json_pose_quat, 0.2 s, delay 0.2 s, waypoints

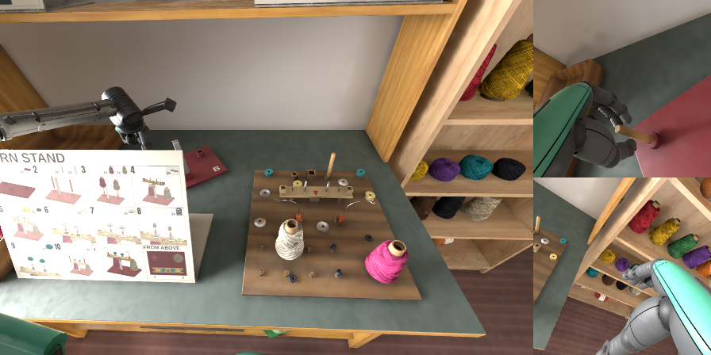R 352 -371 435, 0 0 -100, 100 0 0, 96, tips 15 -12 123, 21 106 124, 4 106 125, -13 107 122, -28 104 102. L 577 510 109, -2 8 -100, -70 -71 -4, 21, tips 15 -29 125, 24 -64 125, 7 -65 125, -10 -41 63, -21 -39 57. Base. Head 12 39. Camera 126 18 508, 70 17 -70, 21 -98 -2
{"right": {"position": [0.352, -0.371, 0.435], "rotation": [0.002, -0.708, -0.706, -0.001], "gripper": 0.096, "thumb": [0.015, -0.012, 0.123], "index": [0.021, 0.106, 0.124], "middle": [0.004, 0.106, 0.125], "ring": [-0.013, 0.107, 0.122], "little": [-0.028, 0.104, 0.102]}, "left": {"position": [0.577, 0.510, 0.109], "rotation": [0.034, -0.925, 0.378, 0.024], "gripper": 0.021, "thumb": [0.015, -0.029, 0.125], "index": [0.024, -0.064, 0.125], "middle": [0.007, -0.065, 0.125], "ring": [-0.010, -0.041, 0.063], "little": [-0.021, -0.039, 0.057]}, "base": [0.000, 0.000, 0.000], "head": [0.214, 0.675]}

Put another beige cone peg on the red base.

{"right": {"position": [0.352, -0.370, 0.435], "rotation": [0.000, -0.707, -0.707, 0.000]}, "left": {"position": [0.579, 0.500, 0.159], "rotation": [0.033, -0.924, 0.380, 0.022], "gripper": 0.026, "thumb": [0.015, -0.026, 0.125], "index": [0.024, -0.067, 0.125], "middle": [0.006, -0.068, 0.125], "ring": [-0.010, -0.041, 0.066], "little": [-0.021, -0.039, 0.058]}, "head": [0.217, 0.675]}
